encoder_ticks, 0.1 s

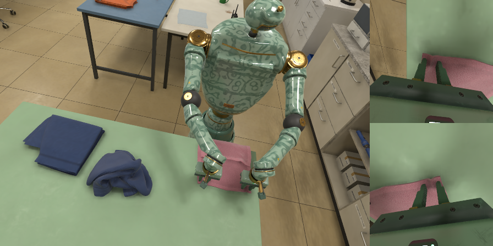R joints 72 0 -67 37 94 -107 68, 581 -79 816, -11 -1 -99, 0 -100 1, 24. L joints 69 9 -65 49 95 -111 70, 574 125 816, -11 1 -99, -1 -100 -1, 24. Torso joints 320. Base. Camera 1119 -220 1756, -68 0 -74, -15 98 14
2870,2047,1288,2469,3113,832,2816,24,2836,2153,1308,2607,3130,787,2846,24,320,0,0,2048

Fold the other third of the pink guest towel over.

2874,2029,1287,2432,3110,838,2800,18,2836,2147,1307,2597,3126,793,2840,18,320,0,0,2048
